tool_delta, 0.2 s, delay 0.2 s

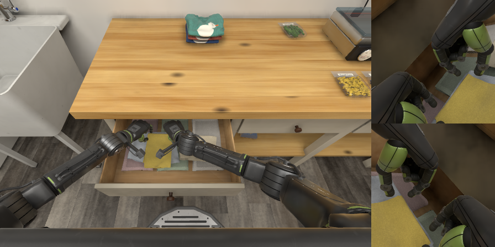R -74 705 400, -12 96 24, -47 -27 84, 13, tips 15 27 124, 15 66 125, 6 44 74, -10 40 66, -22 39 60. L -171 702 400, 13 96 24, -46 28 -85, 13, tips 15 -27 124, 15 -66 125, 7 -43 74, -10 -40 66, -21 -39 60. Base. Head 0 56. Camera 1326, 0 83 55, 100 0 0

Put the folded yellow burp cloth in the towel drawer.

R500503486500500500501t500500500i500500500m500500499r500500500l500500500 L501497486500500500501t500500500i500500500m500500500l500500500 E500500
